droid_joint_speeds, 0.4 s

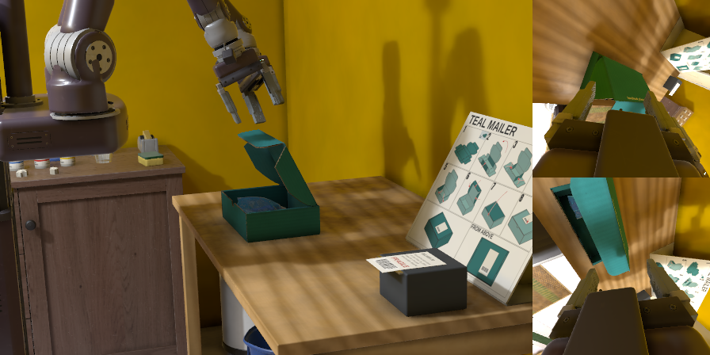R joints -34 20 13 112 -43 25 -14, 438 -10 1060, 38 -9 -92, 92 -4 38, 88. L joints 13 21 38 80 48 46 -30, 510 172 1030, 20 -50 -84, 28 -79 54, 88. Torso joints 782. Base. Camera -13 -1885 1322, 24 95 -21, 97 -25 -4

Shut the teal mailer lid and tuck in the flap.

[0.05, 0.02, -0.03, -0.01, 0.12, 0.00, -0.05, 0.07, -0.01, -0.06, 0.03, 0.06, 0.06, -0.06, 0.04, 0.06, 0.000, 0.000, 0.000, 0.000]
